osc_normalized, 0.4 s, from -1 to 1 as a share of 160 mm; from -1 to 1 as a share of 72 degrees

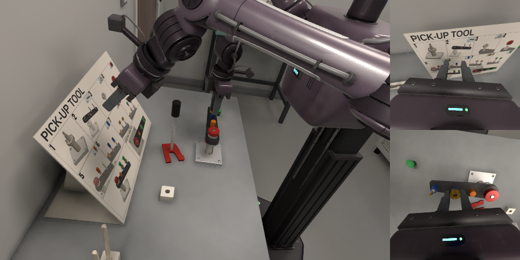R 353 -84 127, 0 0 -100, -5 100 0, 25. L 649 142 282, 57 -21 -79, -35 -94 0, 30. Base. Camera 569 608 584, -18 -77 -62, -98 11 14

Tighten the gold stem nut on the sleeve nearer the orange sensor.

[0.000, 0.000, 0.000, -0.001, 0.000, -0.538, 1.00, 0.000, 0.000, 0.000, 0.000, 0.000, 0.000, 0.46, 0.000, 0.000, 0.000]
